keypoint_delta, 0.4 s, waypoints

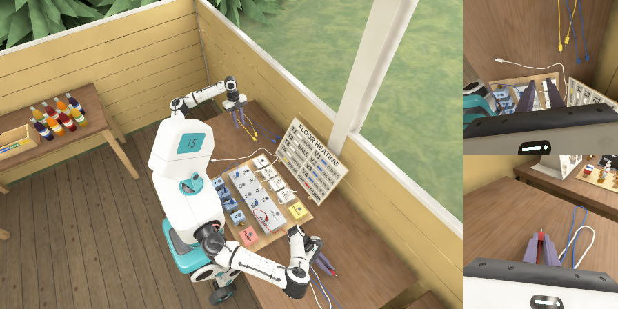R 347 1366 314, 61 64 -47, -61 0 -79, 15. L -48 1144 1068, 13 96 -23, 88 0 47, 30. Base. Camera 1383, -7 80 60, 100 8 0

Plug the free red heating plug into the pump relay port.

R500500500491501488509501511 L495497504499502505498502505 B500500500
